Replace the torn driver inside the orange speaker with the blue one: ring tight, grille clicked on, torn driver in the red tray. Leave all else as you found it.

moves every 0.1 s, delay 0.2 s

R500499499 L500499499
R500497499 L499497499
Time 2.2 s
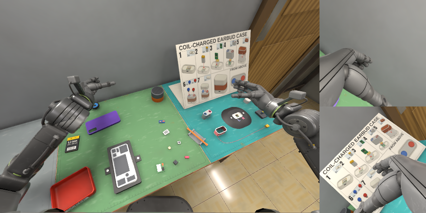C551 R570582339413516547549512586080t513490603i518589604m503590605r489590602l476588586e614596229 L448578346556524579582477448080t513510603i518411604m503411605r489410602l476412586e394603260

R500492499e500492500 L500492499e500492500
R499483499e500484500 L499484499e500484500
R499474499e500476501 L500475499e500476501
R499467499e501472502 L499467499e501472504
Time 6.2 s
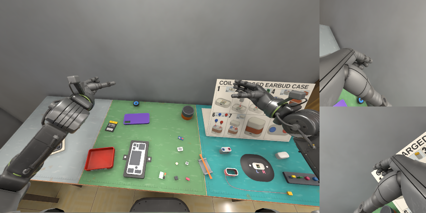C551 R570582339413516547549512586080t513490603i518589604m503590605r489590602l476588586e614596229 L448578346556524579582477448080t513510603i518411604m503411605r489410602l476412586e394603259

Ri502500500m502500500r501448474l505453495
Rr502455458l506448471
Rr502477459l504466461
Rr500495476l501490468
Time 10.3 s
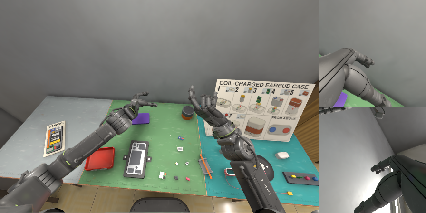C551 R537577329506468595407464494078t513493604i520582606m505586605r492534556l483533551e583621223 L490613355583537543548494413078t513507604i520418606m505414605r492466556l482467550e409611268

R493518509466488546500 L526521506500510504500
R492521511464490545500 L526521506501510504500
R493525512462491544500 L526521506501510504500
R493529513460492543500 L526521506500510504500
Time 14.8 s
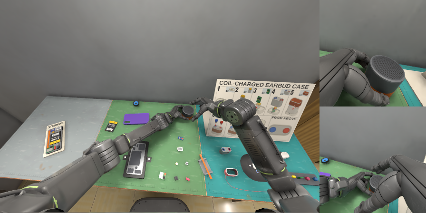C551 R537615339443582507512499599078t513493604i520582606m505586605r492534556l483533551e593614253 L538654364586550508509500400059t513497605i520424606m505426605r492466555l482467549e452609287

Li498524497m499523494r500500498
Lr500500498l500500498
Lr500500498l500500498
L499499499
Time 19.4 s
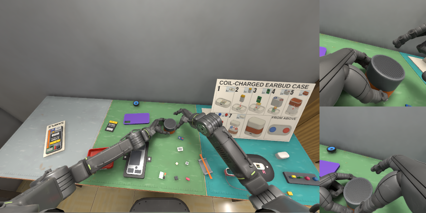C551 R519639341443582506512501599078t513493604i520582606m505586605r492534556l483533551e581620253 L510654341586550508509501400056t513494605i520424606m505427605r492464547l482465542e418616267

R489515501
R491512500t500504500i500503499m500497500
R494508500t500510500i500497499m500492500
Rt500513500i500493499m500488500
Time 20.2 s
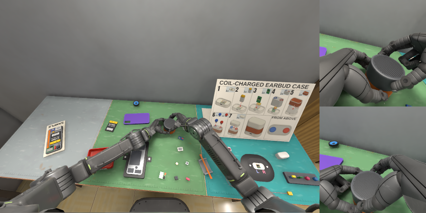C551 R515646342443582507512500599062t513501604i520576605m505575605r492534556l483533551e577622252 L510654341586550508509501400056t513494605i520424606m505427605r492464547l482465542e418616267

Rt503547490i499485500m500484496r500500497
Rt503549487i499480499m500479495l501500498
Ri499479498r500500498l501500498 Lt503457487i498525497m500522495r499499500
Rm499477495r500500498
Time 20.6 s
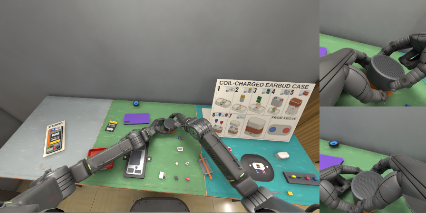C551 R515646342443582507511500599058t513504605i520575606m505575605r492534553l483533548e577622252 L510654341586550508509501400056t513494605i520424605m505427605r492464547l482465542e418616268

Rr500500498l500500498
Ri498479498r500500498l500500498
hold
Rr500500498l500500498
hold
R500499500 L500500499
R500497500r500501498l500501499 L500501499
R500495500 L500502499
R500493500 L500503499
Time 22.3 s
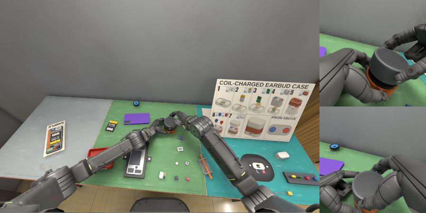C551 R515641342443582507512500599058t512505605i520575606m504575605r491535547l482535543e577622253 L510654341587549508509501400056t514494605i520424605m506427605r491464547l482465542e419616268

R500490499 L500499499
hold
hold
hold
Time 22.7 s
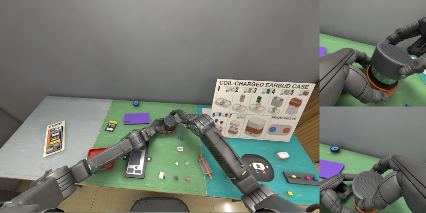C551 R515638342443582507512500599058t512505605i520575606m504575605r491535547l482535543e577622254 L510654341586550508509501400056t514494605i520424605m505427605r491464547l482465542e418616267

L499500499
hold
R499499497
R498496490500499500500t505545486i498478498m501477494r500501500
R496493479500498500500
R493495463500494499500
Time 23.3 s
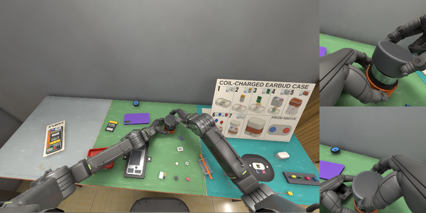C551 R515638341443582507512500599058t512505605i520575606m504575605r491535547l482535543e577622253 L510654341586550508509501400056t513494605i520424605m505427605r491464547l482465542e418616267

R490498450500489499500
R488504440500486499500
R487510437500484499500
R489522445500487499500
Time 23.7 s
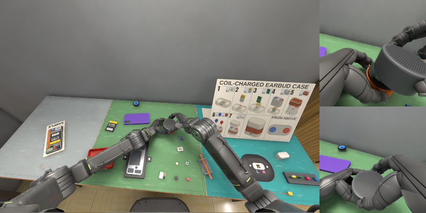C551 R513637332444582504507500600058t514505604i520576606m505575605r491536547l482535543e579622248 L510654341586550508509501400056t513494605i520424605m505427605r491464547l482465542e418616267

R491533457500491500500t502545487i498477498m501477495
R494537471500495500500
R497534482
R498527490
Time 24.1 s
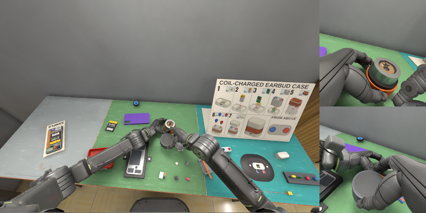C551 R509644314444583496492499600058t514505604i520575606m505576605r491536547l482535543e585621235 L510654341586550508509501400056t513494605i520424605m505427605r491464547l482465542e418616268

R499519495 Lt501457487
R499511498
R500506499
hold
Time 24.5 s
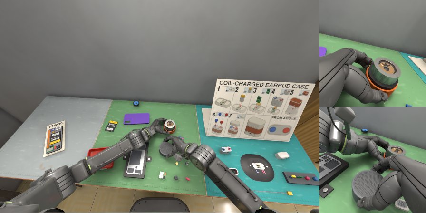C551 R508652310444583495490499600058t514505604i520575606m505575605r491536547l482535543e584621232 L510654341586550508509501400056t513494605i520424605m505427605r491464547l482465542e418616268

hold
hold
Rt501535493i498483499m500482497
Rt500512500i499494501m500494500
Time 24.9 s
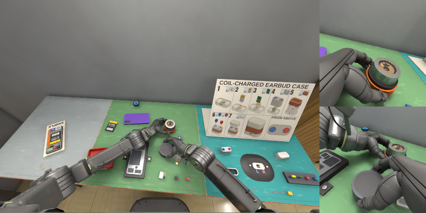C551 R508653310444583495490499600058t514505604i520575606m506575605r491536547l482535543e584621232 L510654341586550508509501400056t513494605i520424605m505427605r491464547l482465542e418616268

Rt500499500i500501500m500501500
Rt500499500i500501500m500501500
Rt500499500i500502500m500502500
Rt500499500i500502500m500502500
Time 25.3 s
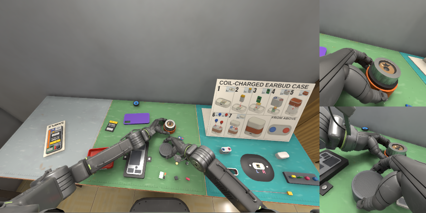C551 R508653310445583495490499600062t514502604i520577606m505577605r491536547l482535543e584621232 L510654341586550508509500400056t513494605i520424605m505427605r491464547l482465542e418616268

Rt500496499i500506500m500506500r500499501l500500501
Rt500489499i500509499m500510500r500498503l501498502
Rt499491500i500509499r500499505l500498504
Rt499495500m500504500l500499503
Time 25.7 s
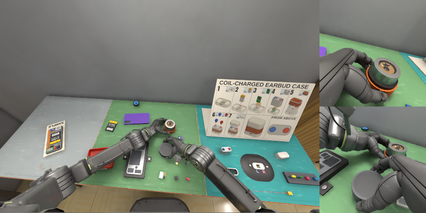C551 R508653310444583495490499600069t514499604i520582606m505581605r491535548l482535543e584621232 L510654341586550508509500400056t513494605i520424605m505427605r491464547l482465542e418616268

R500497500t499502501i499500500m500498500r500500502l500500502
R502489500i499498501m500496500r500500502l501500501
R504479501500499498500i500497500l501500501e508496508
R503468505501498492500i500497500r500500502l500500501e505497519
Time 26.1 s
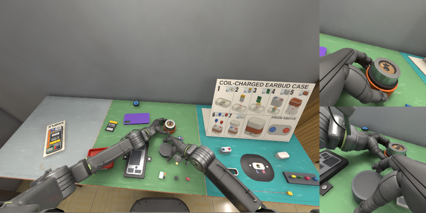C551 R508653310444583495490499600080t513493604i520587605m505586605r492534552l482533547e584621232 L510654341586550508509500400056t513494605i520424605m505427605r491464547l482465542e418616268

R501462510501496486500r500500502l500500501e497500533
R499464519502496480500l500500501e488503546
R498470529503496477500t500501500i500498500m500497500r500500502l501500502e481502555
R501481542503497475500t500504500i500495500m500495500
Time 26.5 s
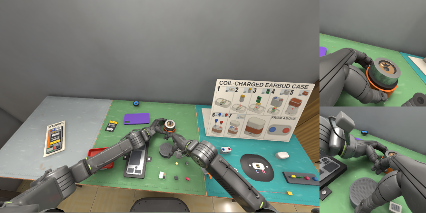C551 R509644313452588495488500599076t512495605i520583605m505584605r492534554l482533548e584621240 L510654341586550508509501400056t513494605i520424605m505427605r491464547l482465542e418616268

R503489552504498474500i500496500e479491566
R505495557504499475500t500503500l500500501e495474577
R506499556504500476500t500502500i500498500m500498500e507459581
R507506546503500481500t500513501i500493501m500492500r500500498l500500499e509462564
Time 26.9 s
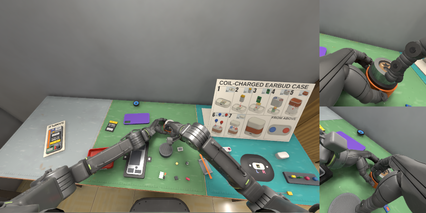C551 R511639324474597496485500599069t512498605i520579605m505580605r492534556l482533550e580621255 L510654341586550508509500400056t513494605i520424605m505427605r491464547l482465542e418616268

R507513533503501486500t500501500i500499500m500499500r500499500l500499500e502476539
R505518518i500502500m500502500l501500500
R502519508r500500501l500500501
R500514502t500497499
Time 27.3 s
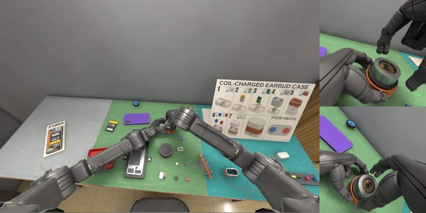C551 R513641340498600499485501599058t512504605i520575606m505575605r492534555l482533550e581610277 L510654341586550508509500400056t513494605i520425605m505427605r491464547l482465542e418616267

R500508500
hold
hold
hold
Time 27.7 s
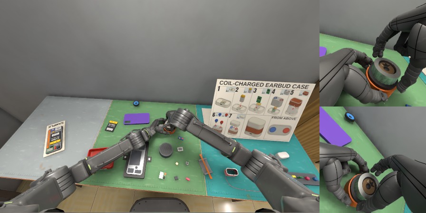C551 R514645341500600500485500599066t512500604i520579606m505579605r492534556l482533550e580610276 L510654341586550508509500400056t513494605i520425605m505427605r491464547l482465542e418616267

Rt500503500i500498500m500497500
Rt500506500i500496500m500495500
hold
Rt500506500i500496500m500495500 Lm500521496
Rt500505500i500496500m500495500
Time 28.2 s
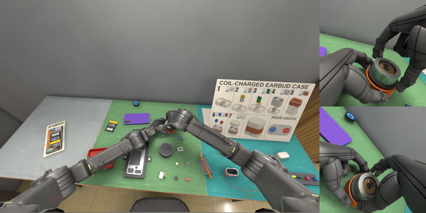C551 R514646341500600500485500599060t512503604i520576606m505575605r492534556l482533550e580610276 L510654341586550508509500400056t513494605i520425605m505427605r491464547l482465542e418616267

Rt500505500i500496500m500495500
Rt500505500i500496500m500495500
Rt500499500i500496500m500495500
Rt500499500i500496500m500499500
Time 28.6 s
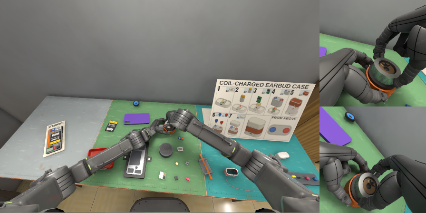C551 R514646341500600500485500599050t512508604i520571606m505570605r492534556l482533550e580610276 L510654341586550508509500400056t513494605i520425605m506427605r491464547l482465542e418616267

Ri500496500
Rt500510500i500497500m500496499r500500499l500500499
Rt502527496i499489499m500487497r500500498l500500498
Rt504541488i498481496m500480494r500500497l501500498
Rt504543484i498478495m499478493l501500498
R500500499500499500500t504544483i498476494m499477492r500500498l501501498
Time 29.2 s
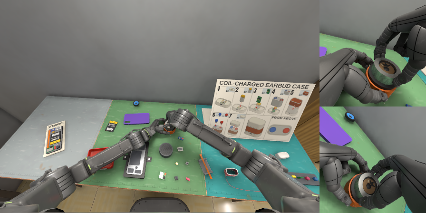C551 R514646341500600500485500599045t513510605i520568606m505568605r492534554l482533549e580610276 L510654341586550508509500400056t513494605i520425605m506427605r491464547l482465542e418616267

R499500499500493500500m499476492r500500498
R499500499500484500500r500500498l500500498
R499500499500465500500t503536488i498480496m501480494r500500498l500500498
R499500499499447500500t501536489r500500498
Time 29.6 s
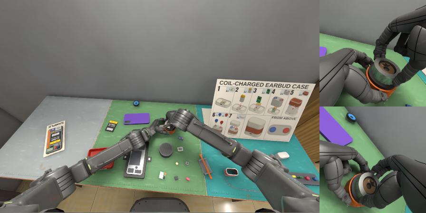C551 R514646341500600500479500598043t514511605i520568605m503567605r492534552l482534547e582609276 L510654341586550508509500400056t513494605i520425605m506427605r491464547l482465542e418616267

R500500499499433500500t499540486i499478495m502480493r500500498l500500498
R500500499500428501500t499543483i499476494m501478492r500500498
R500500499500426501500r500501498l500501498
R501500500500426502500
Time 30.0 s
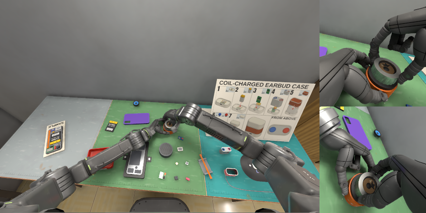C551 R513646341502600499425502566044t512511605i520568605m504567605r492534549l482533544e590600282 L510654341586550508509500400056t513494604i520425605m506427605r491464547l482465542e418616267

R501500500500425502500m501477492r500501499
R500500500499424502500e461481537
R499500499499424502500e452471543
R500500499499428501500r500501499e448463544
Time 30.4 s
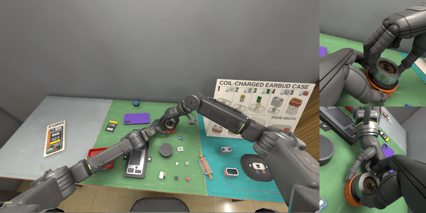C551 R514646341501600500400501491044t512511604i520567605m505567605r492535548l482534543e585593292 L510654341586550508509500400056t513494605i520425605m506427605r491464547l482465542e418616268

R500499500499448501500 Lt503457487
R501499500500470500500
hold
hold
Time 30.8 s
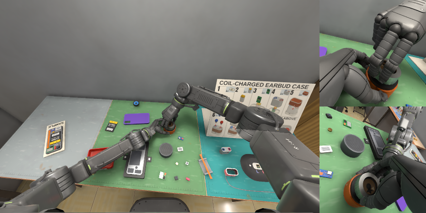C551 R514645341500600500425500434044t511510604i520567605m505567605r492536547l482534543e572584302 L510654341586550508509500400056t513494605i520425605m506427605r491464547l482465542e419616267

hold
Rt506544483i498478495m499478493l500501500
Rt502524495i499489498m500488497
Rt500499500i499500500m500499500l500499500e498495503
R500500500500501500500i500501500m501501500l500499500
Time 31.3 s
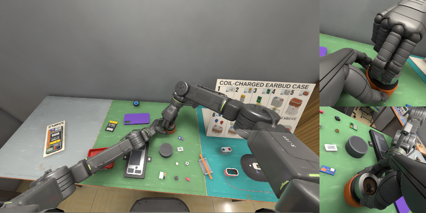C551 R514645341500600500428500431044t511511604i521567605m505567605r492536547l482535543e571583303 L510654341586550508509501400056t513494605i520425605m506427605r491464547l482465542e419616267

R500500500500502500500t500499500i500501500m500501500
Rt500499500i500501500m500501500e500494503
R500500499500502500500t500498500i500502500m500502500
R500500499500502500500t500491499i499508500m500508500r500500502l501499503
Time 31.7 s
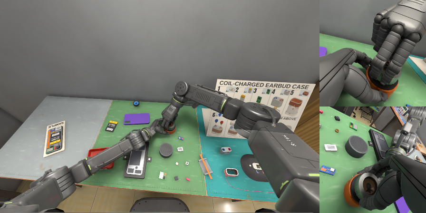C551 R514646341500600500427500432049t511508604i521569605m505570605r492536547l482534543e572582303 L510654341586550508509501400056t513494605i520425605m506427605r491464547l482465542e419616267

R500499499500502500500t501494500i499510500m500510500r500499503
R500499499500507500500t501497500i499506500m500506500r500497504l501499505
R500499499500517500500i500499500m500499500r500499505e514498496
R500499499500533500500t501502500i500496500l500500503
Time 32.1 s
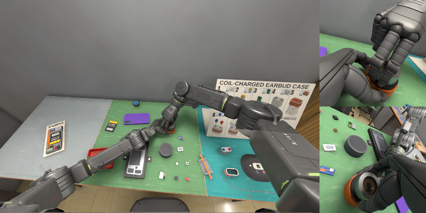C551 R513645341500600500425500433063t511502604i520578605m505578605r492535549l482533545e573581303 L510654341586550508509501400056t513494604i520425605m506427605r491464547l482465542e418616267

R500500499500550500500m500497500
R501500499500562500500r500500502l500500502e548495480
R501499499501568500500
R500498498501568501500
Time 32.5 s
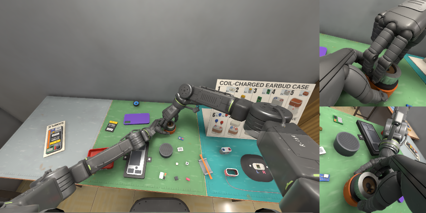C551 R514646341502600500406502465059t512503604i520575605m505575605r492534554l482533549e583580299 L510654341586550508509501400056t513494604i520425605m506427605r491464547l482465542e418616267

R499498497501564502500e526486490
R497498496501560503500
R497498497500561503500
R497498498501567503500
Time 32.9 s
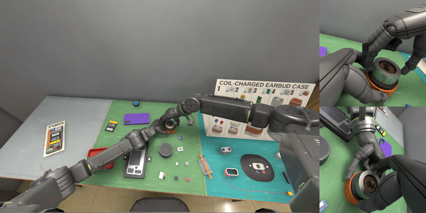C551 R514646342503600500407503537058t513504604i520575605m505575605r492534555l482533550e593576295 L510654341586550508509501400056t513494604i520425605m506427605r491464547l482465542e418616267

R498497501502567502500
R499497502503561501500t500502500i500498500m500499500e481533494
R500497503503546501500t500506500i500495500m500495500
R501498501502529500500i500495500
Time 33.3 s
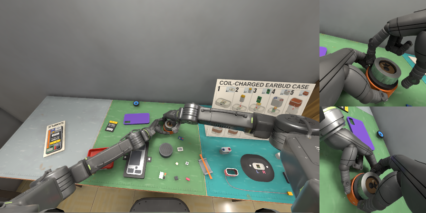C551 R513646341501600498452502587058t513504604i520575605m505575605r492534555l482533550e591587291 L510654341586550508509501400056t513494604i520425605m506427605r491464547l482465542e418616267

Rt500506500i500495500m500495500
Rt500505500i500495500m500495500
R500500500t500500501i500498500m500499500
Rt501505500i500498500m500498500
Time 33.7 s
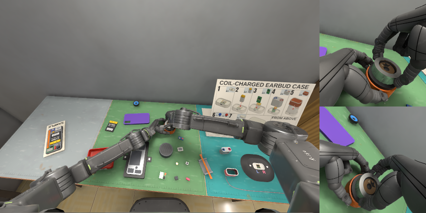C551 R513645341500600500481500598049t512508604i520570605m505571605r492534555l482533550e588590291 L510654341586550508509501400056t513494604i520425605m506427605r491464547l482465542e418616267

R500500499500496500500t501512499i500495500m500495499r500500498l500500498
R500499499500489500500t501517498i499493500m500493499
R500500499500471500500r500500497l501500498
R500500499499452500500t501516498i499492499m500492498l501500498
